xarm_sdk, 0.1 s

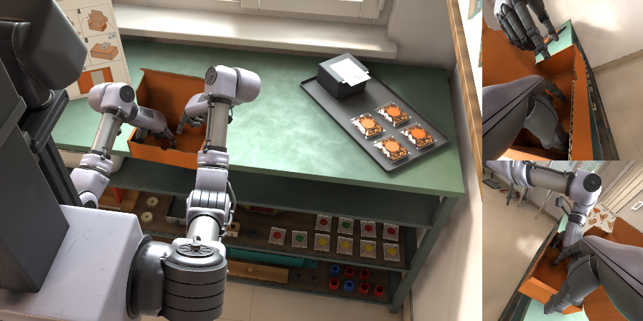R 616 -81 905, 1 10 -99, 14 99 10, 64, tips 15 -4 125, 25 98 126, 5 51 100, -11 50 102, -30 57 104. L 625 51 816, -3 -2 -100, -38 93 0, 45, tips 15 -5 124, 24 -87 126, 5 -43 73, -11 -40 64, -27 -38 58. Base. Camera -281 -364 1866, 64 12 -76, 16 -99 -2
right.set_servo_cartesian([616.1, -80.6, 905.5, 174.2, -0.3, 172.0])
right.set_gripper_position(566)
right.move_thumb(14.8, -4.3, 125.1)
right.move_index(25.2, 98.5, 126.4)
right.move_middle(5.0, 50.8, 99.5)
right.move_ring(-11.4, 49.8, 101.8)
right.move_little(-30.2, 56.9, 103.6)
left.set_servo_cartesian([625.2, 50.5, 816.5, -179.8, -1.7, -157.7])
left.set_gripper_position(399)
left.move_thumb(15.2, -4.9, 123.9)
left.move_index(24.1, -86.7, 125.5)
left.move_middle(5.0, -43.2, 73.0)
left.move_ring(-11.3, -40.0, 64.2)
left.move_little(-27.2, -38.2, 57.8)
base.move(0.0, 0.0, 0.0)

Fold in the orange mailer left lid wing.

right.set_servo_cartesian([615.9, -80.5, 904.0, 174.2, -0.2, 172.0])
right.set_gripper_position(619)
right.move_thumb(14.9, -11.8, 123.0)
right.move_index(25.6, 104.9, 124.4)
right.move_middle(5.0, 43.5, 75.7)
right.move_ring(-11.2, 39.1, 70.2)
right.move_little(-27.2, 37.3, 61.9)
left.set_servo_cartesian([612.6, 51.3, 788.3, -179.9, -2.7, -158.1])
left.set_gripper_position(377)
left.move_thumb(15.1, -6.8, 124.7)
left.move_index(24.1, -85.1, 125.9)
left.move_middle(5.0, -43.2, 73.1)
left.move_ring(-11.5, -40.0, 64.3)
left.move_little(-27.2, -38.2, 57.9)
base.move(0.1, 0.0, 0.0)
